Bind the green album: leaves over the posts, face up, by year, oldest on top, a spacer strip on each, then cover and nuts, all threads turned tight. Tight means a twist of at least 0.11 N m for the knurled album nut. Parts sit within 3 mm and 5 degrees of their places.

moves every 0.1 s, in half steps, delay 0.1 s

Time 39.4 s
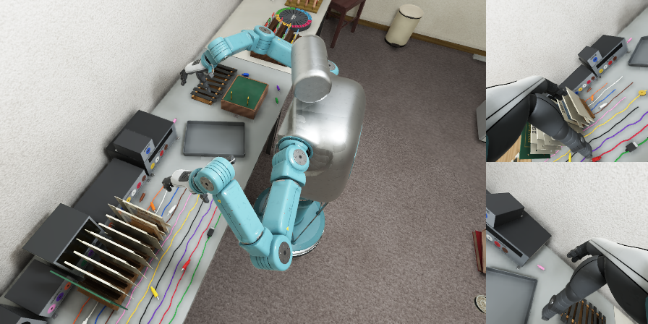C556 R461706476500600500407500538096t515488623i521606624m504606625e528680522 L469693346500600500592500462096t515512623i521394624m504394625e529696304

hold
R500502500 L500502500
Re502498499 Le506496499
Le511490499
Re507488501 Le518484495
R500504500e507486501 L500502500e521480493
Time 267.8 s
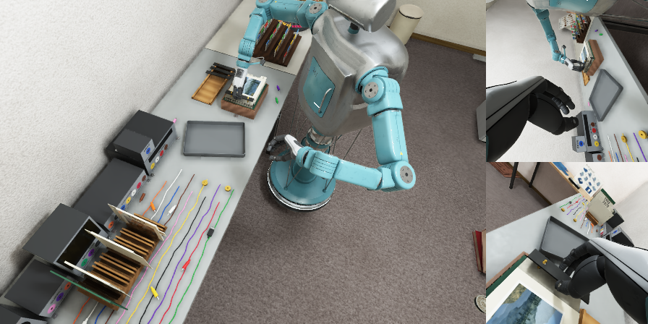C556 R509749513501600501461501408018t514530624i524562625m506563625e539686602 L536703392432572512505521402015t515468624i523438625m507438625e634694365

hold
R500506500
R500514500
R500518500
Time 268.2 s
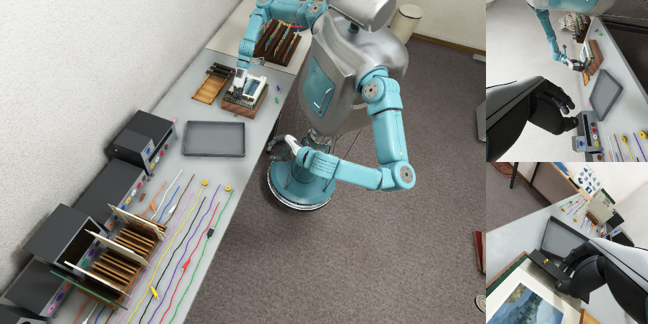C556 R509750513501600501461501408018t514530624i524562625m506563625e539687602 L536703392432572512505521402015t515468624i523438625m507438625e634694365

R500518500500498500500t501507498i499497499m500497499
R500512500t500502500i500499500m500499500
R500506500t500499500i500501500m500501500
Rt500499500i500501500m500501500
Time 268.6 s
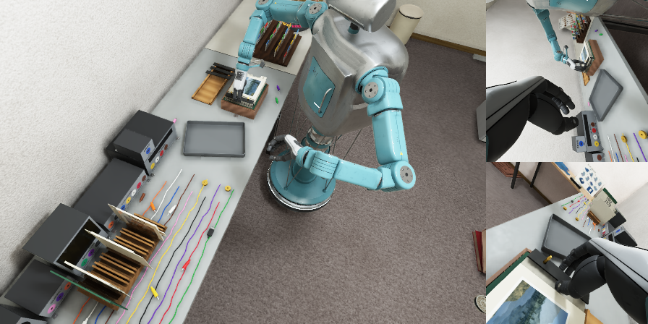C556 R509753513501600501462501408019t514529624i524563625m507563626e539688601 L536703392432572512505521402015t515468624i523438625m507438625e634694365

Rt500498500i500502500m500502500
Rt500497500i500502500m500503500
Rt500496500i500503500m500503500
Rt500496500
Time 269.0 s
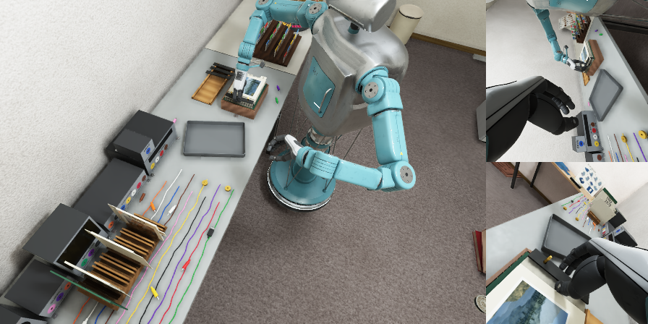C556 R509753513501600501462501408022t514528624i524565625m507566626e539688601 L536703392432572512505521402015t515468624i523438625m507438625e634694365

Rt500496500
hold
R500500500t500497501
R500490500
R500478500
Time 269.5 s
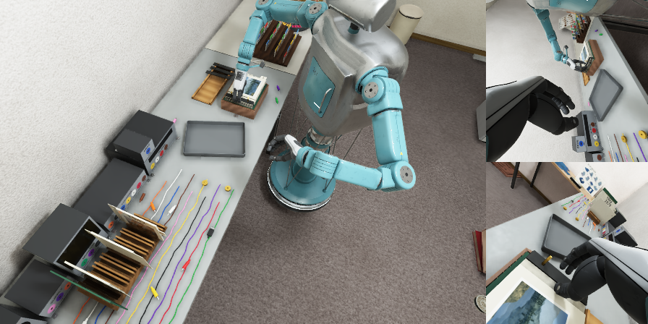C556 R509753513502600501462501408027t514525624i524567625m507567626e539688601 L536703392432572512505521402015t515468624i523438625m507438625e634694365

R500464500i500501500m500501500
R500456500t501502500
R500460500
R500472500
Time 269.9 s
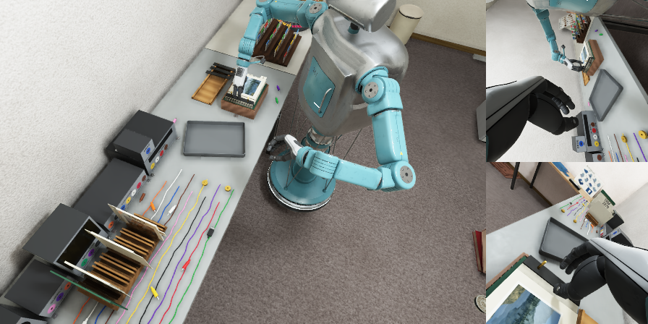C556 R509747513501600501462501408029t514523625i524568625m507568626e539685602 L536703392432572512505521402015t515468624i523438625m507438625e634694365

R500486500
R500496500
R500500500
hold
R500498500t500503500i500497500m500497500 L498500501
R499490498501502497500t501505499i500498500m500497499e495488498 L489502506497502499500
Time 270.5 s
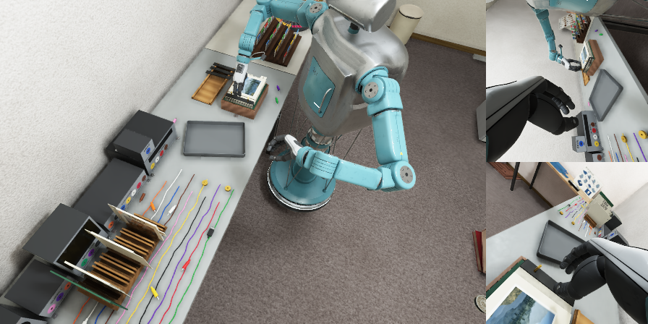C556 R509743513501600501462501408028t515525625i524568625m507568626e539684603 L536703392432572512505521402015t515468624i523438625m507438625e634694365

R498482496500502496500t500503500i500498500m500498500 L474506512496504500500
R493470492495502491500m500499500 L454512520491504500500
R489462488491504484500 L436516533487506500500
R486458483489508476500 L417516540482510501500
